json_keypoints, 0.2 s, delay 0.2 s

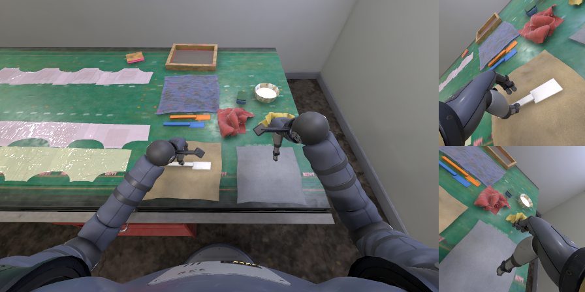R 480 -181 1012, 0 0 -100, 100 0 0, 96, tips 15 -12 123, 21 106 124, 4 106 125, -13 107 122, -28 104 102. L 487 143 903, 0 0 -100, -100 1 0, 29, tips 15 -25 124, 24 -68 125, 6 -69 125, -10 -40 66, -21 -39 59. Base. Head 0 55. Camera 122 0 1504, 57 0 -82, 0 -100 0
{"right": {"points": [480.0, -180.9, 1132.4, 421.7, -181.1, 1012.5, 537.7, -181.0, 1012.2], "thumb": [15.0, -12.1, 123.1], "index": [21.1, 105.7, 124.2], "middle": [4.0, 106.3, 125.3], "ring": [-12.5, 106.7, 121.6], "little": [-28.1, 104.4, 102.2]}, "left": {"points": [487.4, 142.7, 1022.7, 462.9, 143.5, 902.7, 511.5, 143.0, 902.7], "thumb": [15.0, -25.0, 124.3], "index": [23.7, -68.3, 125.3], "middle": [6.3, -68.7, 125.4], "ring": [-9.8, -40.1, 66.0], "little": [-21.3, -39.0, 59.4]}, "base": [0.0, 0.0, 0.000], "head": [0.001, 0.960]}

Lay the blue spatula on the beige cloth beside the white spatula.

{"right": {"points": [480.4, -181.0, 1132.1, 422.1, -181.1, 1012.3, 538.1, -181.1, 1012.0], "thumb": [14.9, -12.0, 123.1], "ring": [-12.6, 106.7, 121.6]}, "left": {"points": [553.7, 153.9, 1039.5, 529.0, 154.4, 919.6, 577.7, 154.3, 919.4], "thumb": [15.2, -24.7, 124.7], "index": [24.2, -68.0, 125.3], "middle": [6.2, -68.9, 125.5], "ring": [-9.8, -40.2, 66.1], "little": [-20.9, -39.1, 59.2]}}
